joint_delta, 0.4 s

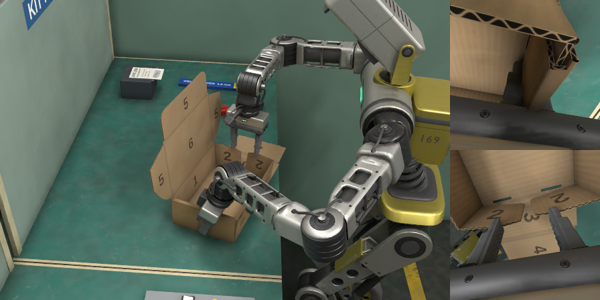R joints 83 10 -82 93 -96 96 4, 405 27 95, 0 2 -100, 98 -22 0, 60. L joints 68 67 -80 110 69 -69 33, 459 297 22, 30 -6 -95, 20 98 0, 9. Torso joints 349. Base. Camera 236 1261 1028, 14 -78 -60, -98 -20 3

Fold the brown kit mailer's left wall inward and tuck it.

R489499491492491489493500 L477503493502466542516501 B500500500
